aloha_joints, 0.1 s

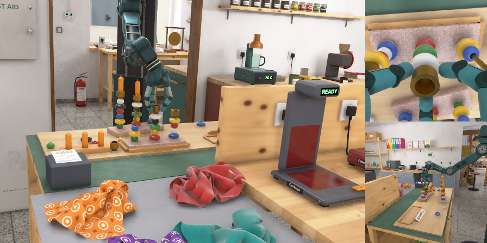R joints -17 48 63 37 -94 118, 592 227 173, 0 -1 -100, -5 -100 1, 38, tips 0 -27 153, 23 13 152, -24 14 152. Torso joints 775. Base. Camera 2102 447 525, -96 -7 -26, -9 99 6
[-0.302, 0.832, 1.097, 0.642, -1.640, 2.062, 0.26, 0.000, -0.027, 0.153, 0.023, 0.013, 0.152, -0.024, 0.014, 0.152, 0.775, 0.000, 0.000, 0.000]

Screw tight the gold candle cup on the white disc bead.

[-0.293, 0.983, 0.779, 0.713, -1.808, 1.589, 0.24, 0.000, -0.025, 0.153, 0.021, 0.012, 0.152, -0.022, 0.013, 0.152, 0.775, 0.000, 0.000, 0.001]
